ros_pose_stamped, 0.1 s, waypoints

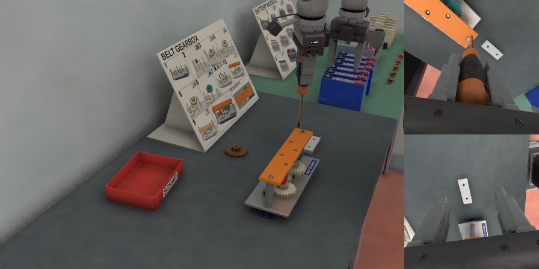R 343 -280 1080, 1 0 -100, -100 0 -1, 60. L 392 -47 1116, 2 -12 -99, 52 -85 11, 33. Base. Camera 127 1055 1541, 38 -79 -47, -90 -45 2
right_pose: {position: {x: 0.3431, y: -0.2800, z: 1.0799}, orientation: {x: -0.707, y: 0.707, z: -0.003, w: 0.003}}
right_gripper: {position: 0.0601}
left_pose: {position: {x: 0.3922, y: -0.0466, z: 1.1162}, orientation: {x: 0.962, y: 0.267, z: -0.008, w: 0.060}}
left_gripper: {position: 0.0332}
base: {forward: 0.0000, left: 0.0000, turn_left: 0.000}

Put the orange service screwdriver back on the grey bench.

right_pose: {position: {x: 0.3422, y: -0.2797, z: 1.0802}, orientation: {x: -0.704, y: 0.710, z: 0.000, w: 0.005}}
left_pose: {position: {x: 0.3950, y: -0.0389, z: 1.1143}, orientation: {x: 0.894, y: 0.439, z: -0.021, w: 0.091}}
left_gripper: {position: 0.0219}
base: {forward: 0.0003, left: -0.0005, turn_left: 0.000}
